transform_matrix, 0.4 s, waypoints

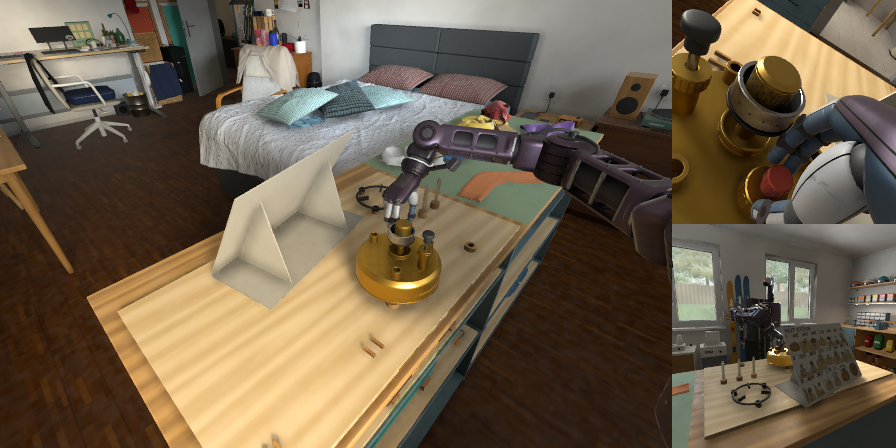R 422 -436 133, -14 11 -98, 64 77 0, 27, tips 13 20 105, 20 60 105, 6 59 105, -9 34 56, -18 33 50. Base. Camera 418 204 573, 20 -79 -58, -97 -24 -1
matrix: -0.755 0.642 -0.135 0.422 0.632 0.767 0.114 -0.436 0.177 0.000 -0.984 0.133; gripper: 0.027; thumb: 0.013 0.020 0.105; index: 0.020 0.060 0.105; middle: 0.006 0.059 0.105; ring: -0.009 0.034 0.056; little: -0.018 0.033 0.050
base: 0.000 0.000 0.000

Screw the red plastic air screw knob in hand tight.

matrix: -0.753 0.643 -0.137 0.422 0.634 0.766 0.111 -0.436 0.176 -0.003 -0.984 0.133; gripper: 0.017; thumb: 0.013 0.025 0.105; index: 0.020 0.055 0.105; middle: 0.006 0.053 0.105; ring: -0.009 0.034 0.055
